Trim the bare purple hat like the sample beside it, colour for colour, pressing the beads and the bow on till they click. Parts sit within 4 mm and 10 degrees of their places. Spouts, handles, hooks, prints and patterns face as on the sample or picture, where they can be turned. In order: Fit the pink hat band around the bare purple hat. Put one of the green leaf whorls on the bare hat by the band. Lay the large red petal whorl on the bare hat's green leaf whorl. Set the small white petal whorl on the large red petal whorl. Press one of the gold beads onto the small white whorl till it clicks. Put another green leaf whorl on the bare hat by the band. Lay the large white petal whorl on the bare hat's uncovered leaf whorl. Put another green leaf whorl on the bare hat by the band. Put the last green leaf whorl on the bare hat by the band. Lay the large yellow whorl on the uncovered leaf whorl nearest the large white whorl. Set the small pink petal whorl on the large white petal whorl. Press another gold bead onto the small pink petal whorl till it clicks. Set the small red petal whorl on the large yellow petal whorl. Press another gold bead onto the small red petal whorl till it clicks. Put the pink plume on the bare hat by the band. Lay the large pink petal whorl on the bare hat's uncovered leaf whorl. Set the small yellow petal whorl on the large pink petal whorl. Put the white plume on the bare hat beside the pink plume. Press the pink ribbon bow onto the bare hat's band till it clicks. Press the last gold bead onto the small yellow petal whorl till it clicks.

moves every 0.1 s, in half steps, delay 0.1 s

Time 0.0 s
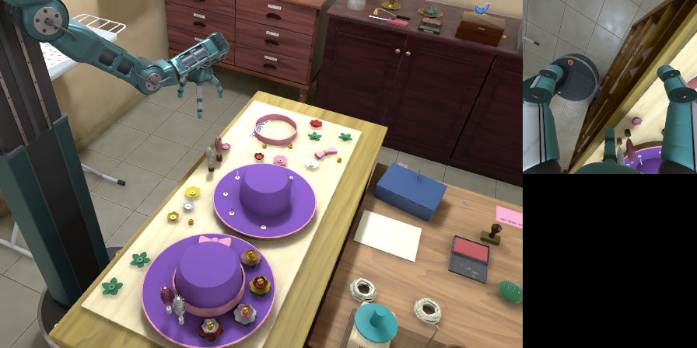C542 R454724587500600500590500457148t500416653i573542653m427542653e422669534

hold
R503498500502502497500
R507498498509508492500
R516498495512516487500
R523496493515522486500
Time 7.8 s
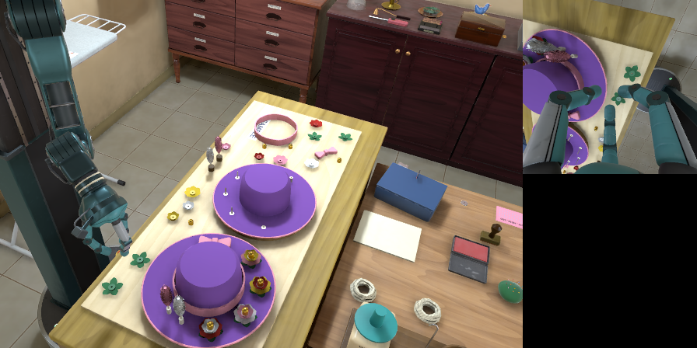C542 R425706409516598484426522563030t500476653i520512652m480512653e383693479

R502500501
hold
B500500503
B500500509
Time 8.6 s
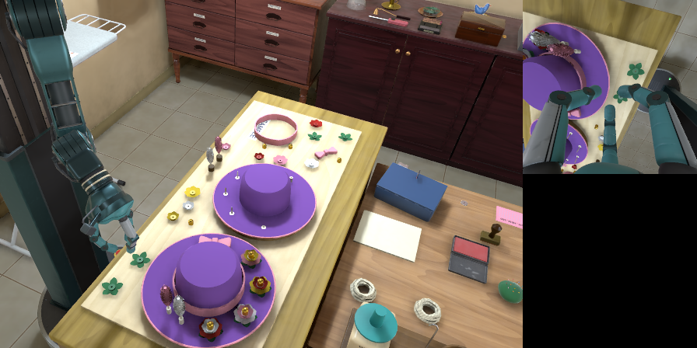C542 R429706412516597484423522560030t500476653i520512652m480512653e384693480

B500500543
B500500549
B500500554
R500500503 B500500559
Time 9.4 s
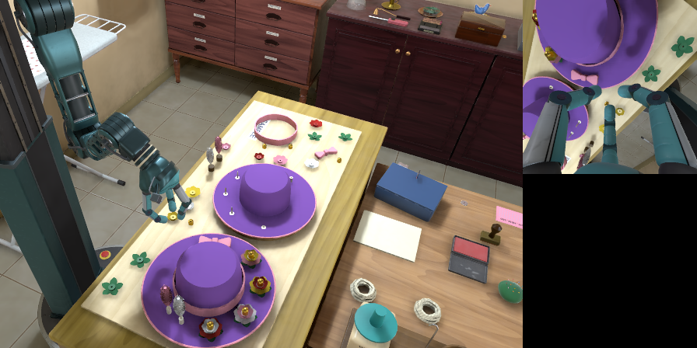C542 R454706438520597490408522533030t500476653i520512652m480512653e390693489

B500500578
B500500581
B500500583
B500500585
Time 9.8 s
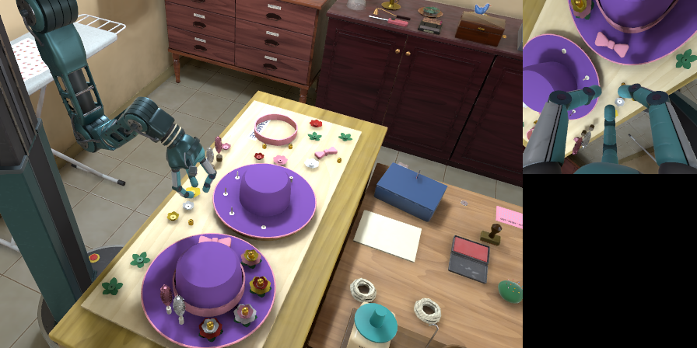C542 R466706462522597495403522511030t500476653i520512652m480512653e392693496

B500500585
B500500586
B500500586
B500500585
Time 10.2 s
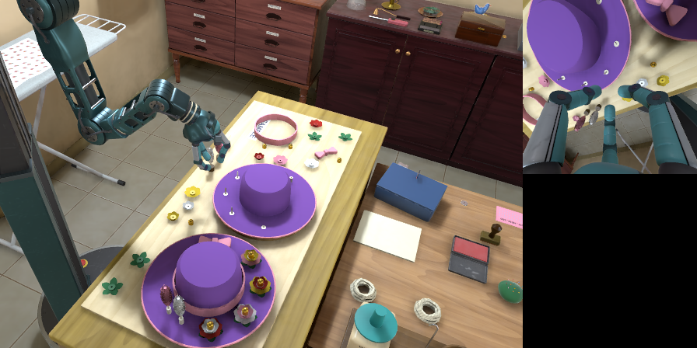C542 R473706494522597501404522483030t500476653i520512652m480512653e392693507

B500500583
B500500581
B500500579
B500500575
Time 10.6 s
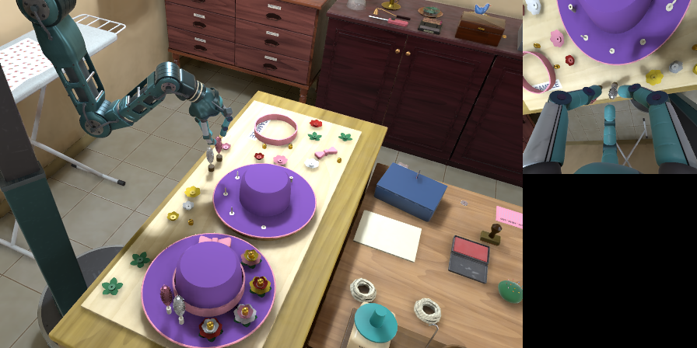C542 R472706519521597506410522463030t500476653i520512652m480512653e391693513

B500500572
B500500568
B500500563
B500500558
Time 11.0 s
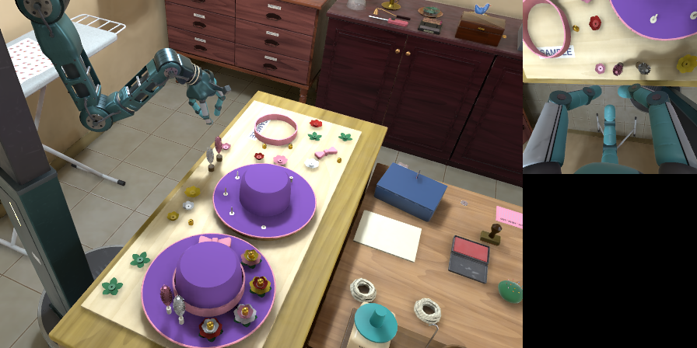C542 R465706545519597511422522442030t500476653i520512652m480512653e387693520

B500500553
B500500548
B500500541
B500500535
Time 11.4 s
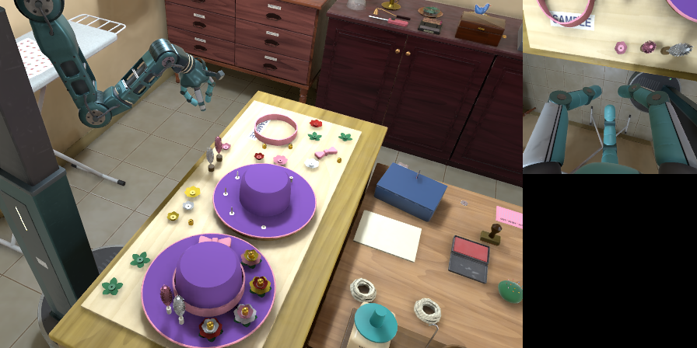C542 R458706559518597514430522432030t500476653i520512652m480512653e384693524

R501500498 B500500529
B500500522
B500500515
R501500498 B500500508
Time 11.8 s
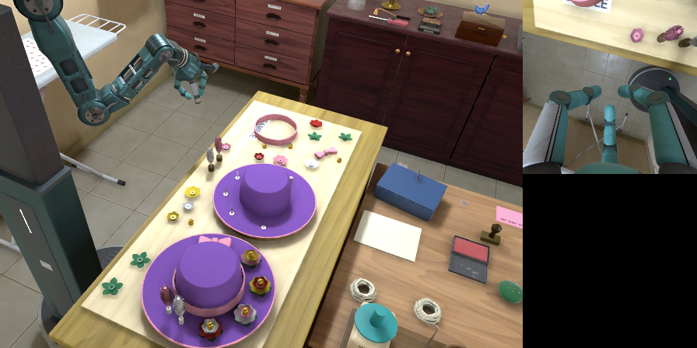C542 R452706568516597515437522426030t500476653i520512652m480512653e382693526

hold
hold
hold
B502500500
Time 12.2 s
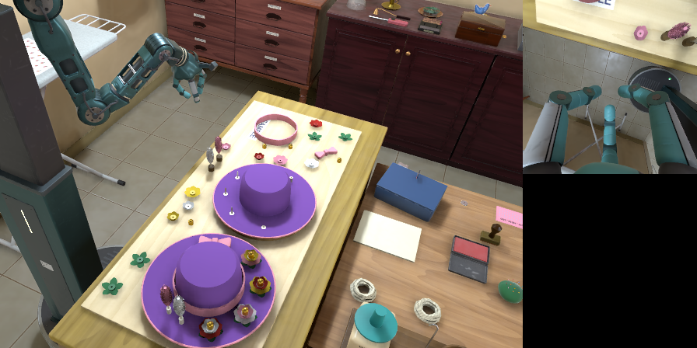C542 R451706569516597515438522425030t500476653i520512652m480512653e382693526

B507500500
B516500501
B525500501
B534500502
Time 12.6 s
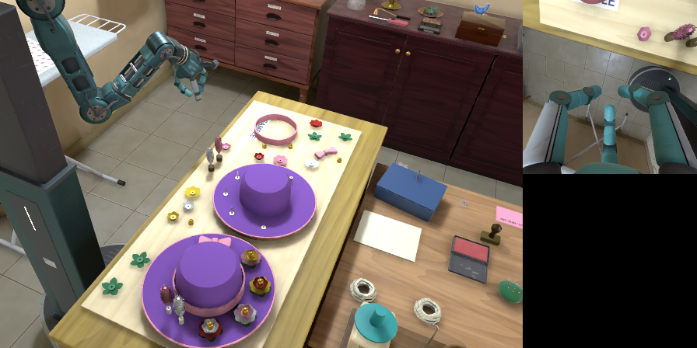C542 R453706572516597516438523425030t500476653i520512652m480512653e383693529

B541500502
B549500502
B555500502
B560500502
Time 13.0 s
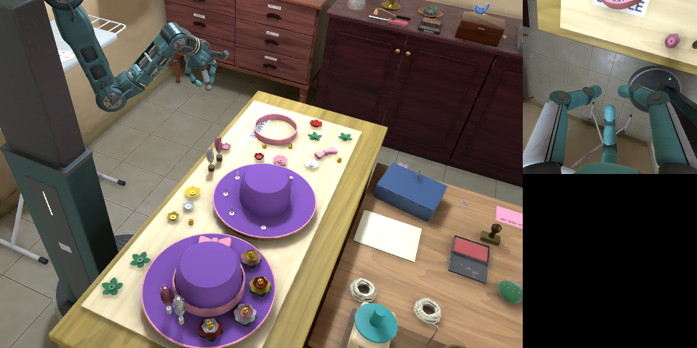C542 R460706591516597516438522424030t500476653i520512652m480512653e390693544

B564500503
B568500503
B570500503
B570500503
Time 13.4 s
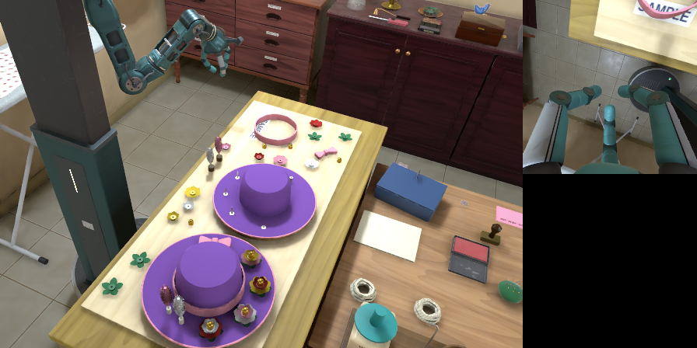C542 R471706617516597516439522424030t500476653i520512652m480512653e401693570

B570500503
B569500503
B566500503
B562500503
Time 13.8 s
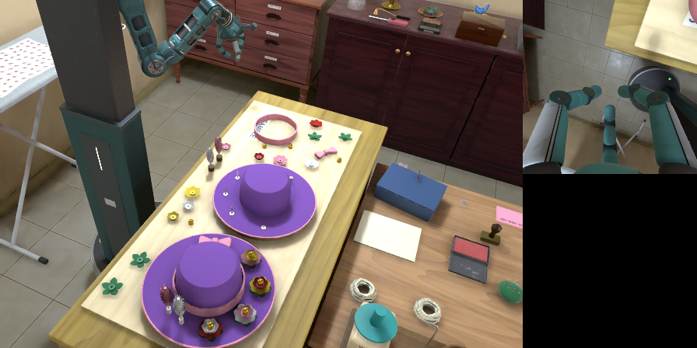C542 R483706646516597516440522423030t500476653i520512652m480512653e413693598

B557500503
B552500502
B545500502
B538500502
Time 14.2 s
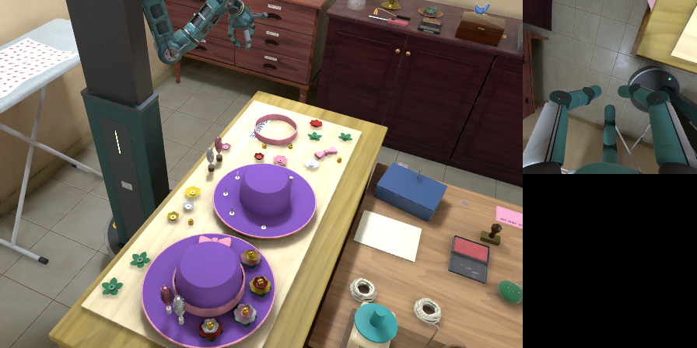C542 R492706669516598516440522423030t500476653i520512652m480512653e423693621

B529500501
B521500501
B512500500
B504500498
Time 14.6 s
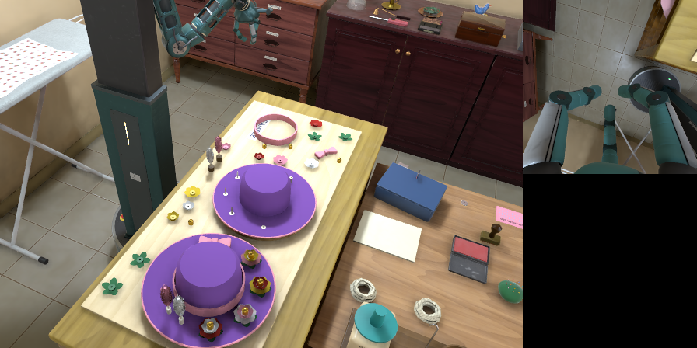C542 R496706680515598516440522423030t500476653i520512652m480512653e428693633

B500500492
B499500484
B500500474
B500500464
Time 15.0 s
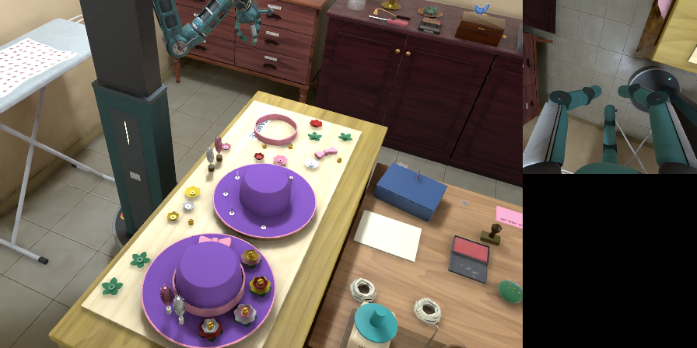C542 R498706677516597516438522425030t500476653i520512652m480512653e429693634

B500500456
R503500500 B500500448
B500500442
B500500435
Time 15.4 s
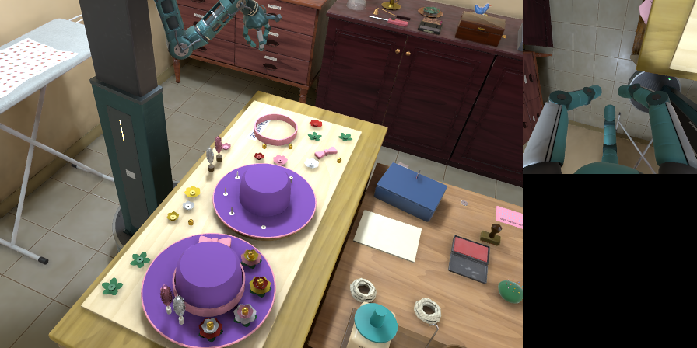C542 R508706661518597513427522436030t500476653i520512652m480512653e433693630

R500500497 B500500430
B500500425
B500500422
B500500419
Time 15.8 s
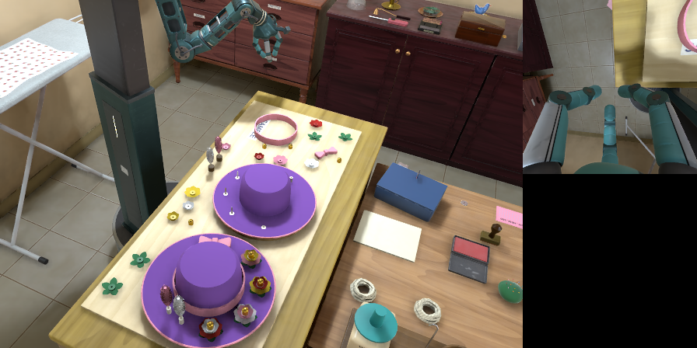C542 R516706641520597509416522451030t500476653i520512652m480512653e435693625

B500500418
B500500418
B500500418
B500500420
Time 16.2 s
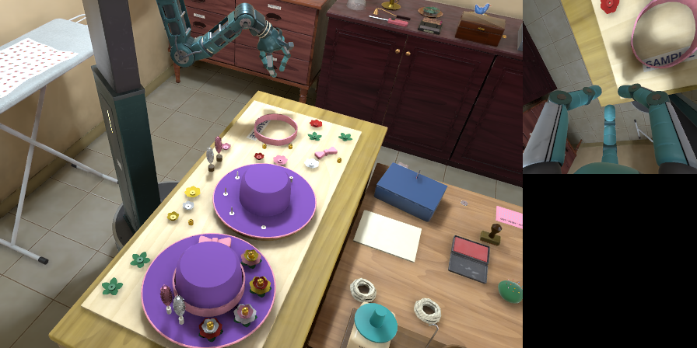C542 R520706610522597503406522475030t500476653i520512652m480512653e439693616

B500500422
B500500427
B500500432
B500500438
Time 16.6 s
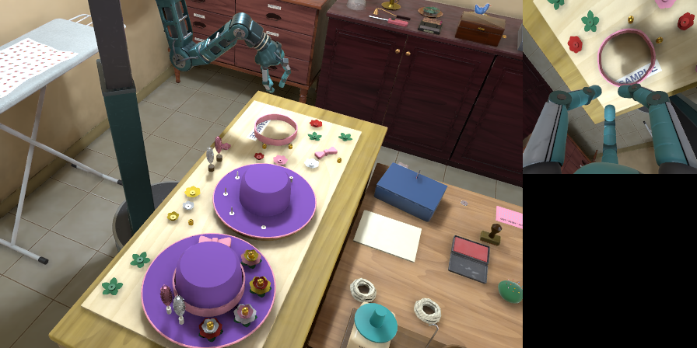C542 R518706587522597499403522495030t500476653i520512652m480512653e440693610

B499500445
B499500452
R500500503 B500500461
B501500469
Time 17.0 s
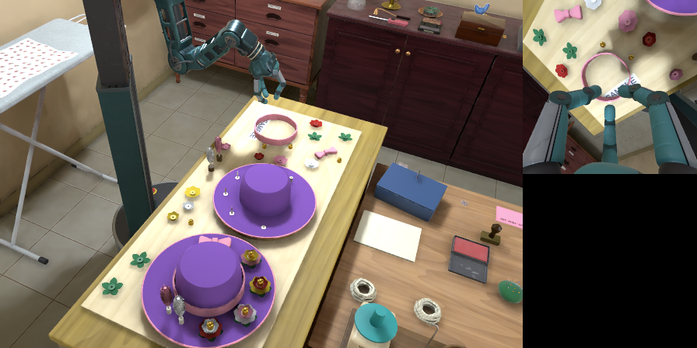C542 R513706570522597495403522510030t500476653i520512652m480512653e439693604

B500500478
B500500487
hold
R499500502
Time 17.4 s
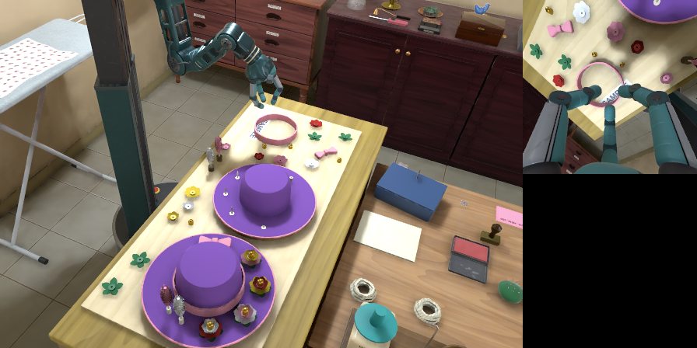C542 R511706564521597494404522516030t500476653i520512652m480512653e439693602

hold
hold
hold
hold
R501500498504500505500
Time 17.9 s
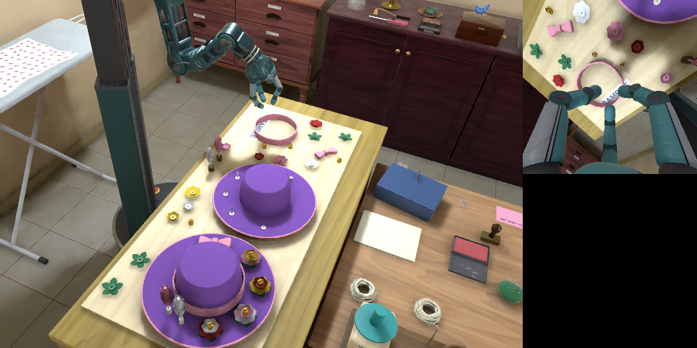C542 R511706564521597494404522516030t500476653i520512652m480512653e439693602

R503502500506500512500
R506502499510500520500
R506504499512500524500
R507504498515500526500
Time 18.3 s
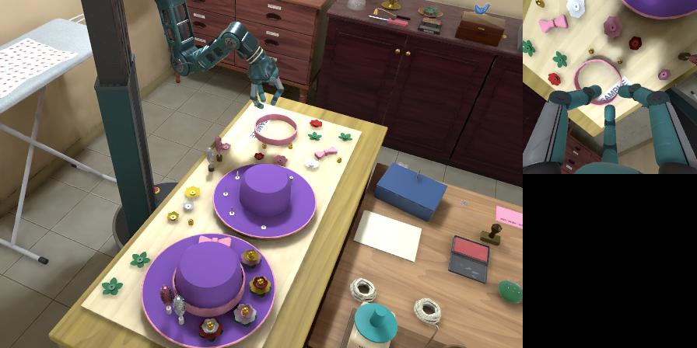C542 R511707564513599498402513516030t500476653i520512652m480512653e443691599

R507504498514500528500
R504502498512500527500
R503502500513500525500
R503502500511500518500
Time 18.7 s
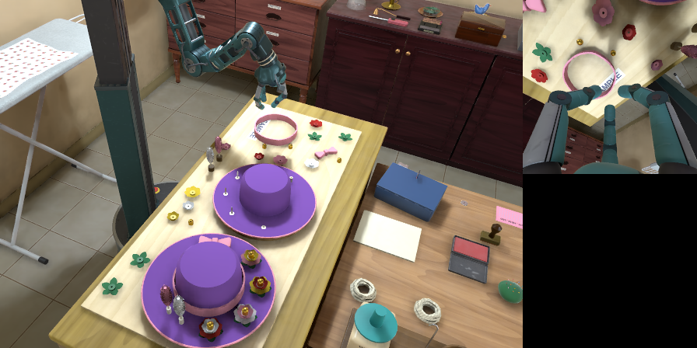C542 R512708564493599509402492517030t500476653i520512652m480512653e454687593

R503500500506500512500
R502500501502500507500
hold
R500500500
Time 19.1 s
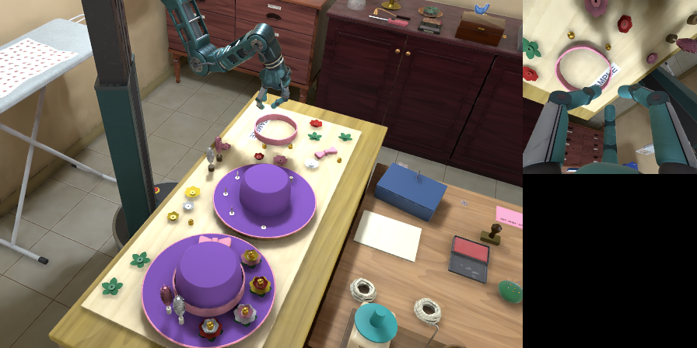C542 R512708564483597515403480516030t500476653i520512652m480512653e459684589

hold
hold
R500508500e500508500
R500524500e500524500
R499538502e500538500
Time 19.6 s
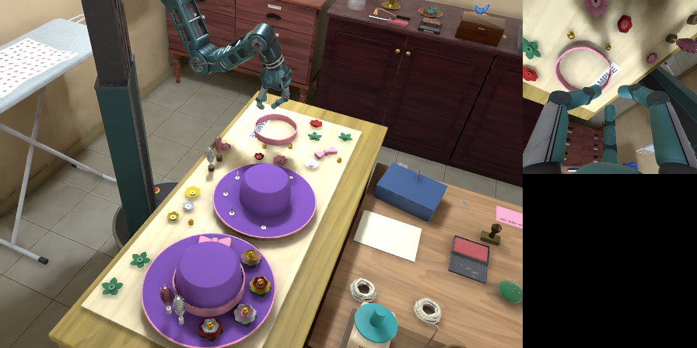C542 R512708564483597514403481516030t500476653i520512652m480512653e459685589

R500548500e497544500
R500554500e496544502
R500548500e497542500
R500538500e501540498
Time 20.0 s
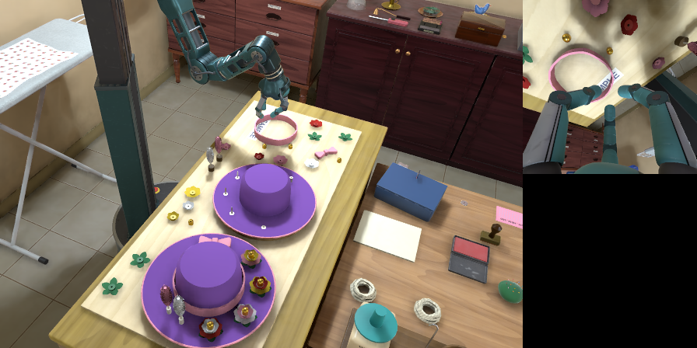C542 R512719564483597515403480516030t500476653i520512652m480512653e458694590

R500538500e501540498
R500540500e501540498
R500540500e501540498
R500534500e504540498
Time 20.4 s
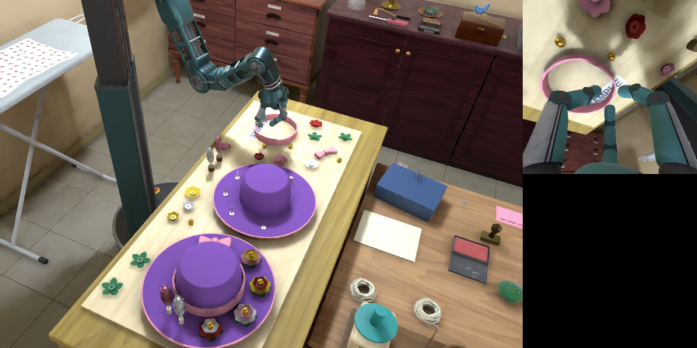C542 R512727564483597514403481516030t500476653i520512652m480512653e458703590

R500522500e505532496
hold
hold
hold
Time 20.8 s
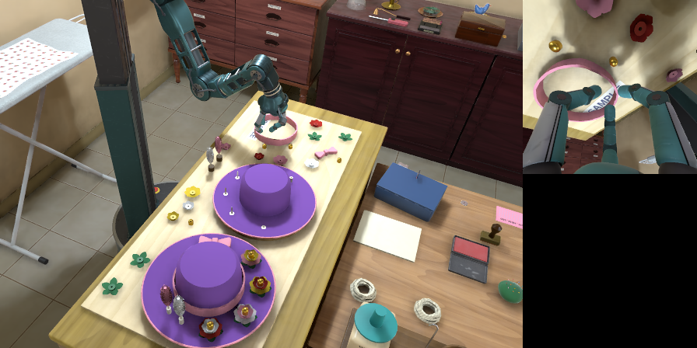C542 R512732564483597514403481516030t500476653i520512652m480512653e459709589

hold
hold
R498518499
R496536495
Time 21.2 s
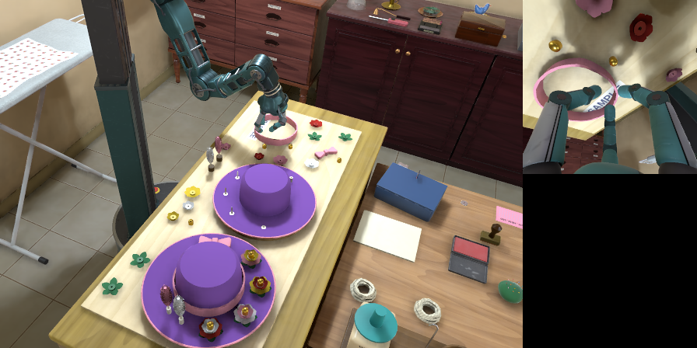C542 R512733564483598514403481516030t500476653i520512652m480512653e458709590

R496542495
R498536499
R500532500
R500528500
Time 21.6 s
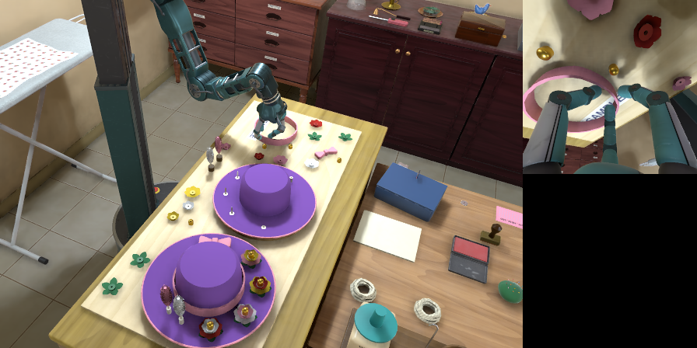C542 R511740564483597515403480516030t500476653i520512652m480512653e456711591

R500518500
hold
hold
R497504500502500501500t500501500i499500500m502499500
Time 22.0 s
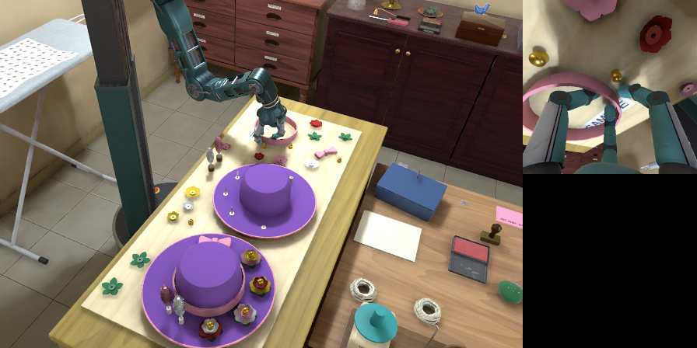C542 R512744564483598514403481516030t500477652i520512652m480512653e455711592

Rt500504500i497498500m504497500
hold
R497502500t500504500i496498500m505497500
R497502500t500504500i496498500m505497500
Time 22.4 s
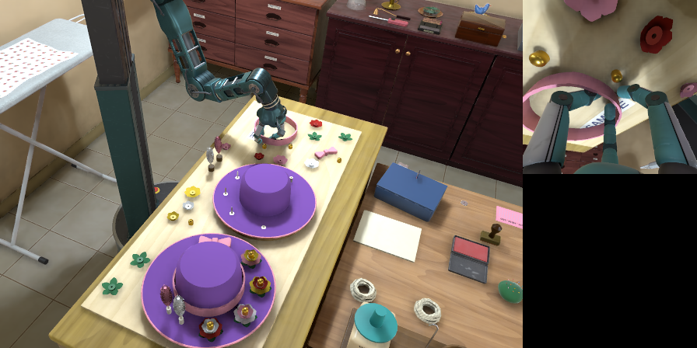C542 R512744563483597515403481516024t500480652i518511652m483510653e455711592

Rt500504500m505497500
Rt500504500i496498500m505497499
Rt500504500i496498500m505497499
Rt500504500i496498500m505497500
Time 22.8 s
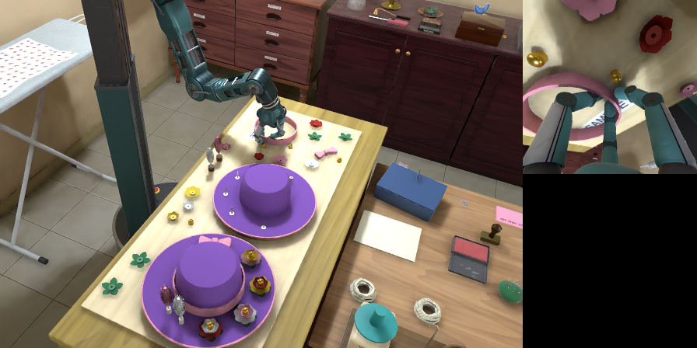C542 R511744563483597515403481516014t500484652i515508652m488507653e455711592

Rt500504500i496498500
Rt500504500i496498500m504498500
Rt500505500i496498500m505497500
Rt500505500i496497500m505497500
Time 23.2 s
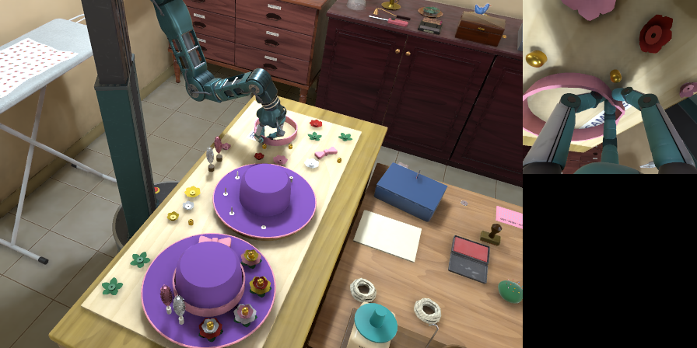C542 R511744563483597515403480516005t500489652i510506652m493504653e455711592

Rt500505500i495497499m506497499
Rt500506500i493496499m506496499
Rt500507499i497498498m504498498
Rt500504498i495497497m506497497
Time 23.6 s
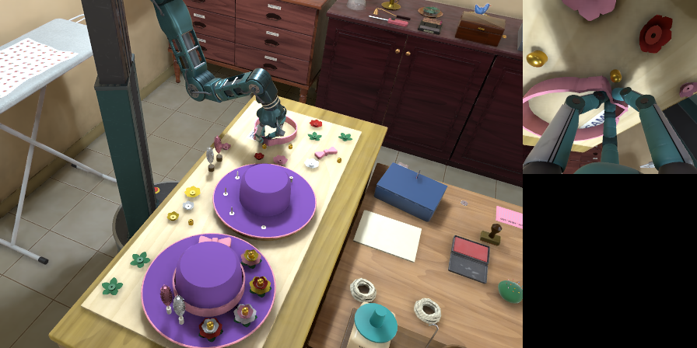C542 R511744563483597515403480516002t500491654i511506655m494504655e455711592

Rt500509495i489494494m512493493
Rt500511494i485491492m514492492
Rm514492492
Rt500509496i487492494m513493493
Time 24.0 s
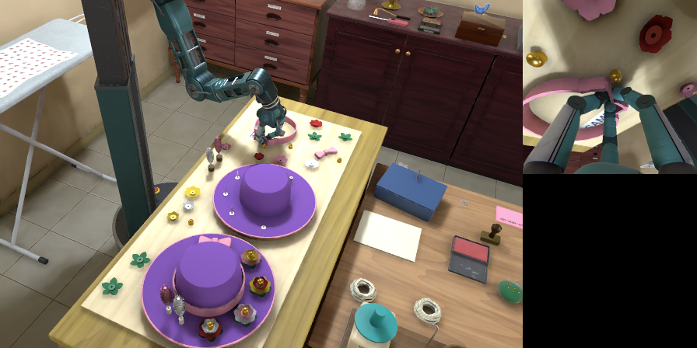C542 R511744563483597515403480516001t500493654i511506654m494503655e455711592

Rt500507497i489494495m510494495
Ri490494495
hold
R502494501t500510495i485491492m514492491
R500484500t500516491i478488486m521488485
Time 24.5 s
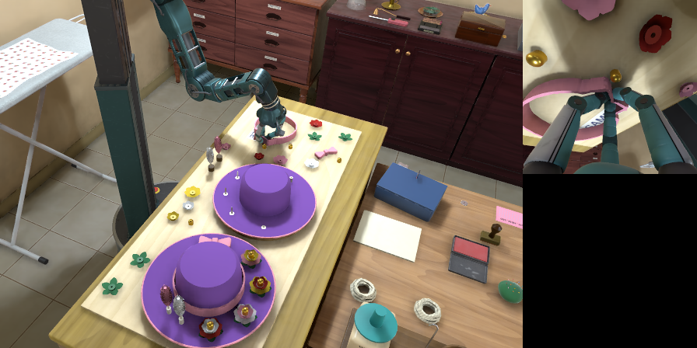C542 R511744564483597515403480516001t500493654i511506655m494503655e455711592

R500474500t500519488i474485482m525485481
R500470500t500518489i475485483m525486482
R500472500
R500474500
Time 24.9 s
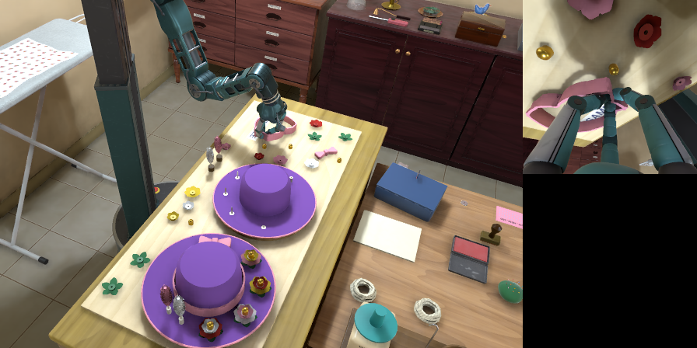C542 R511738564483597515403480516000t500493653i510506655m495503655e456711591

R500482500
hold
R500498500
hold
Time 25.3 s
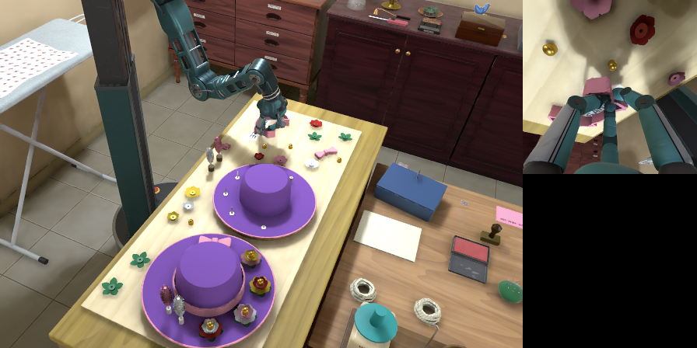C542 R511735564483597515403480516000t500493653i510506655m495503655e458710590

hold
hold
R500498500499500502500
R500488503492500501500
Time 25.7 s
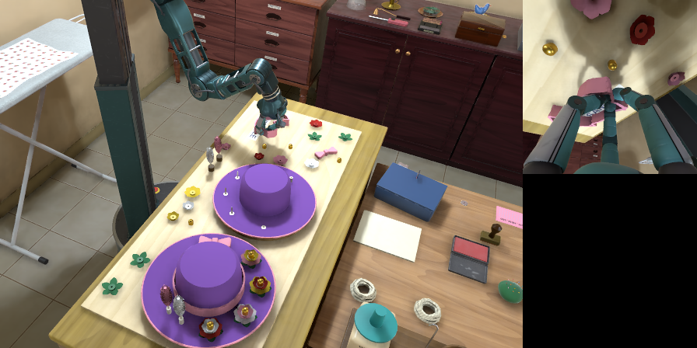C542 R511735564483597515403480516000t500493653i510506655m495503655e458710590

R502476507485500504500
R502468511479498504500
R500464513474498505500
R502462514474500505500
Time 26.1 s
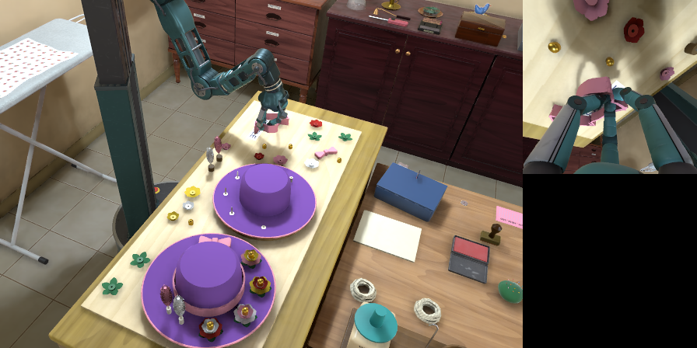C542 R511730565480598503404480518000t500493653i510506655m495503655e460709592

R502462514474500505500t500520488i473484481m526485480
R502462514474500505500t500519489i474485482m525485481
R502462514475500506500t500518489i475486483m524486482
R502462514475500506500
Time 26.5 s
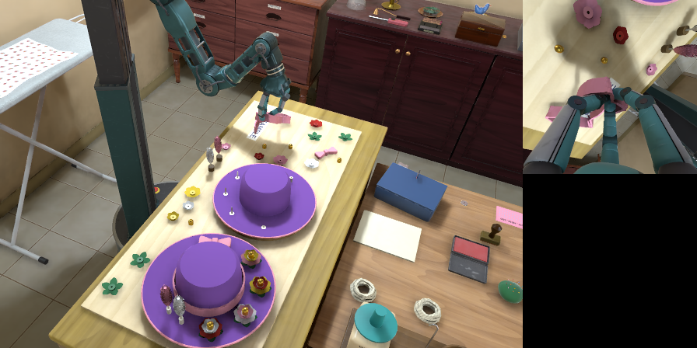C542 R512722567476596483404480522000t500493654i510506655m495503655e463709597

R500462513472500507500
R500462513472500507500
R502462514474500505500
R502462514474500505500
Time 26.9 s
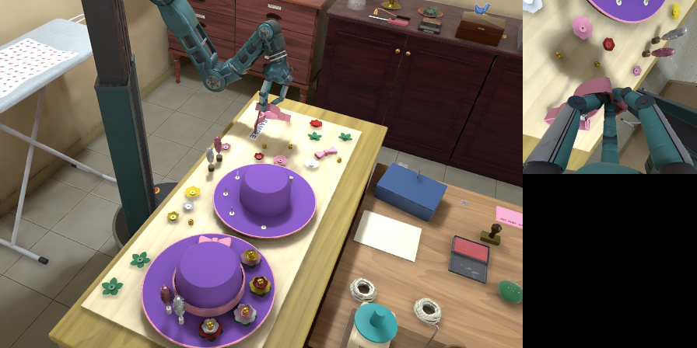C542 R512713569472589465405480526000t500493653i510506655m495503655e468707602

R502460514474500505500
R502460514474500505500
R502462514474500505500
R502462514472500507500
